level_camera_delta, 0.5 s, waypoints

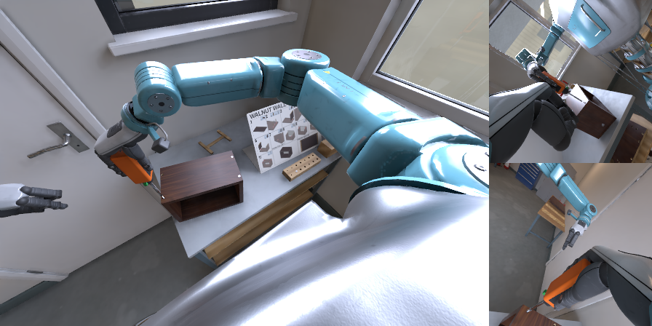R -276 325 233, -14 99 -2, -97 -14 -20, 38, tips 11 12 128, 23 65 129, 3 64 135. L -452 380 161, 25 93 27, -92 32 -23, 0, tips 21 -44 81, 17 -48 124, 6 -43 74. Base. Head -34 52. Camera 1468, 0 79 61, 100 0 0

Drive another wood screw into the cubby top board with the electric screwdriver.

R500515501500500499485t501516500i499491499m501487496 L500500501t501499500i500500500m500500500 B500500500
